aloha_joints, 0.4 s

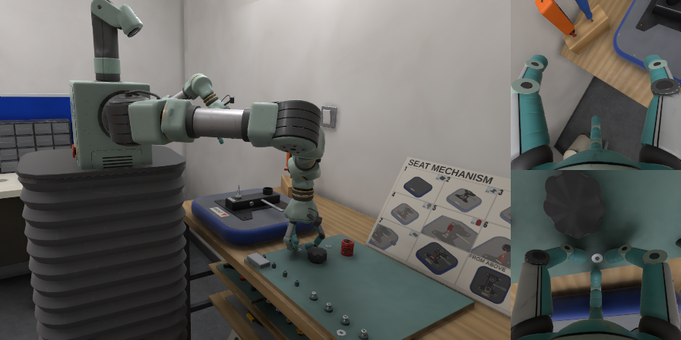R joints 95 47 -123 103 -113 72 75, 476 -283 19, 0 0 -100, -78 63 0, 29, tips 0 -23 133, 19 12 132, -19 11 133. L joints 63 61 -38 113 -132 103 -109, 536 305 266, 50 -31 -81, -51 -86 1, 142, tips 0 82 147, 71 -41 147, -71 -41 147. Torso joints 411. Base. Camera -96 -1061 479, 46 85 -24, 88 -47 3
[1.099, 1.064, -0.659, 1.972, -2.310, 1.801, -1.897, 1.00, 0.000, 0.082, 0.147, 0.071, -0.041, 0.147, -0.071, -0.041, 0.147, 1.663, 0.816, -2.142, 1.790, -1.973, 1.251, 1.301, 0.20, 0.000, -0.023, 0.133, 0.019, 0.012, 0.132, -0.019, 0.011, 0.133, 0.411, 0.000, 0.000, 0.000]

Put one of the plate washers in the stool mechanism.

[1.099, 1.063, -0.660, 1.971, -2.310, 1.801, -1.898, 1.00, 0.000, 0.082, 0.147, 0.071, -0.041, 0.147, -0.071, -0.041, 0.147, 1.638, 0.809, -2.141, 1.775, -1.981, 1.235, 1.309, 0.20, 0.000, -0.022, 0.133, 0.019, 0.011, 0.133, -0.019, 0.011, 0.133, 0.411, 0.000, 0.000, 0.000]
